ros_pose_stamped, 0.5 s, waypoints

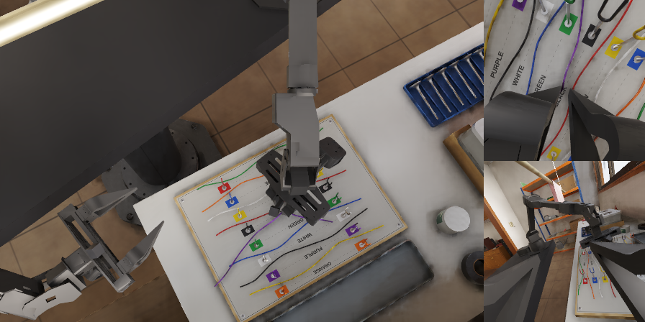R 373 -92 1013, -4 100 -4, 100 3 -8, 66. L 486 113 835, 10 -17 -98, -99 -4 -9, 11. Camera 578 -54 1692, -24 18 -95, 63 78 -1
right_pose: {position: {x: 0.3726, y: -0.0917, z: 1.0135}, orientation: {x: -0.522, y: -0.497, z: -0.461, w: 0.519}}
right_gripper: {position: 0.0660}
left_pose: {position: {x: 0.4859, y: 0.1130, z: 0.8351}, orientation: {x: 0.713, y: -0.694, z: 0.096, w: 0.027}}
left_gripper: {position: 0.0105}

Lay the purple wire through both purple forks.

right_pose: {position: {x: 0.3728, y: -0.0917, z: 1.0136}, orientation: {x: -0.522, y: -0.497, z: -0.460, w: 0.518}}
left_pose: {position: {x: 0.5012, y: 0.1081, z: 0.8512}, orientation: {x: 0.673, y: -0.739, z: 0.031, w: 0.008}}
